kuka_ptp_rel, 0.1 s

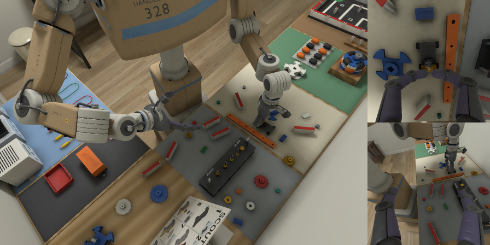R joints 38 45 -42 106 -72 16 136, 304 -118 239, -15 82 -55, 98 8 -16, 126, tips 0 -74 146, 0 74 147. L joints 16 -4 -13 78 -3 -94 122, 392 183 29, 0 -1 -100, 26 -96 1, 7, tips 0 14 130, 0 -10 131. Torso joints 634. Base. Camera 698 -287 865, -48 20 -85, 50 86 -8

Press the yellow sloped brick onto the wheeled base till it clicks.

R: PTP_REL {A1 0.03, A2 -0.02, A3 -0.02, A4 -0.06, A5 -0.01, A6 0.02, A7 -0.03}
L: PTP_REL {A1 0.01, A2 0.02, A3 -0.04, A4 -0.63, A5 0.07, A6 0.61, A7 -0.03}
L: GRIP(0.0)
L: SET_thumb({thumb_x 0.0, thumb_y -1.0, thumb_z 0.0})
L: SET_index({index_x 0.0, index_y 1.4, index_z 0.0})
